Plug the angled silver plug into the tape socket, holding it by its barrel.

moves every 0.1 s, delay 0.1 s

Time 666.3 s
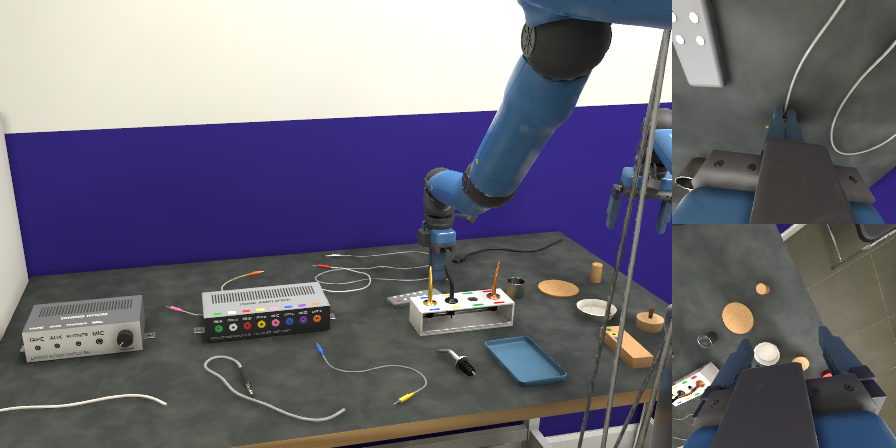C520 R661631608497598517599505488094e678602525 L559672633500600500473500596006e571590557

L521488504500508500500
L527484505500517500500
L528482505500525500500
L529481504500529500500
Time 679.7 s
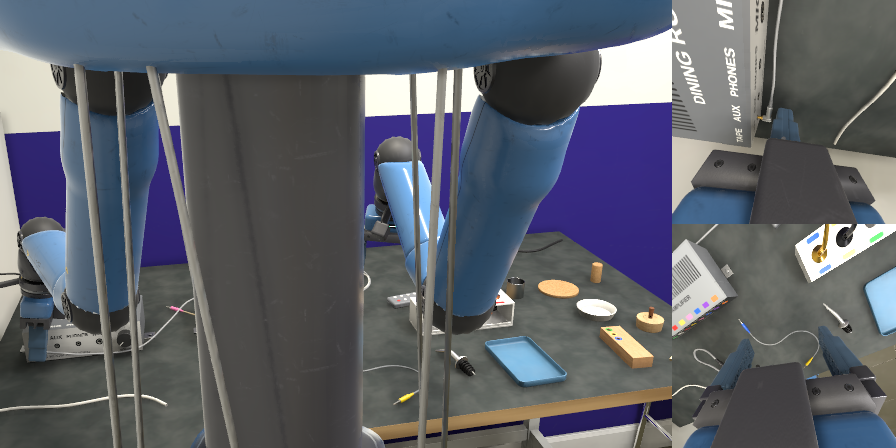C520 R525631545497598517599505488094e542602462 L365665528483599496523500403000e421604465

hold
hold
L500499503
L499500505
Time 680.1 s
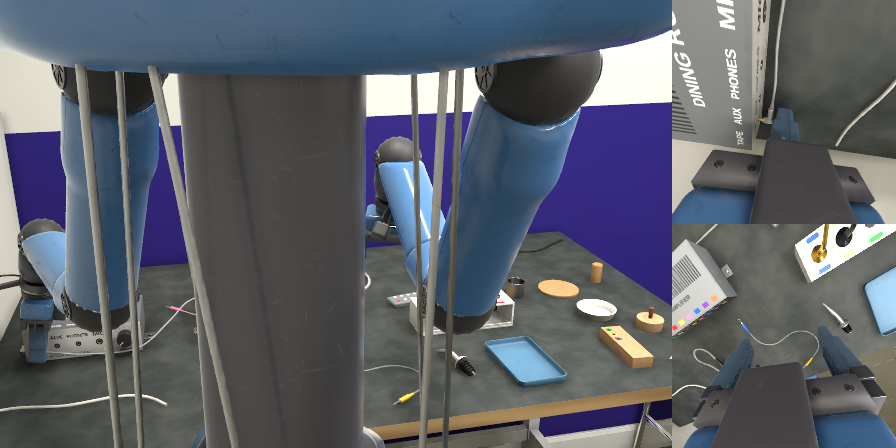C520 R525631545497598517599505488094e542602462 L364666528483599496523500403000e421604466

L499499506
L499499506
L498498508
L498498510
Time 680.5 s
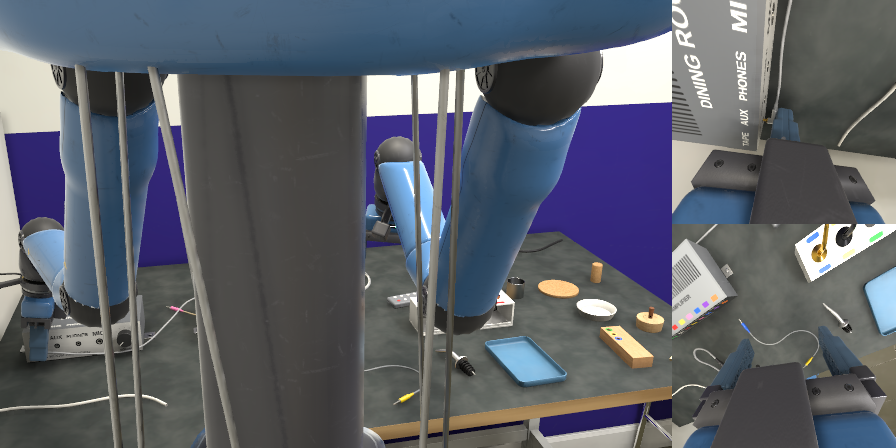C520 R525631545497598517599505489094e542602462 L364666530484599495523499403000e420603468

L497498512
L497498513
hold
L498498510502501501500
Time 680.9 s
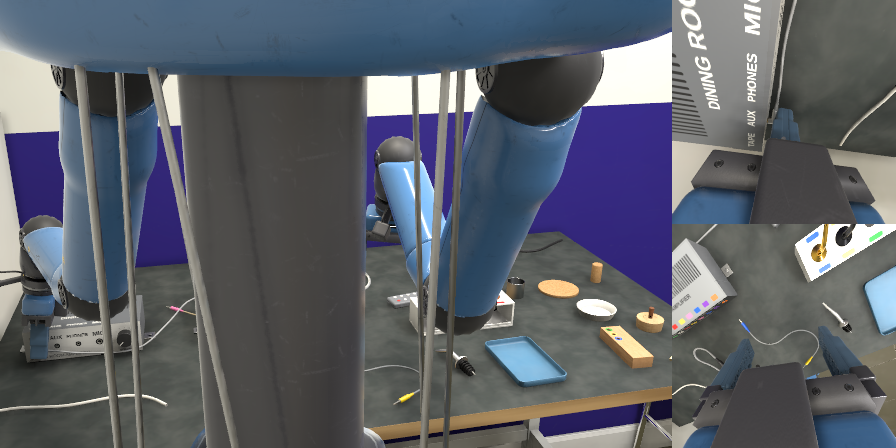C520 R525631545497598517599505489094e542602462 L364666531484599494524498403000e419601470

hold
hold
L500496500
L502492490
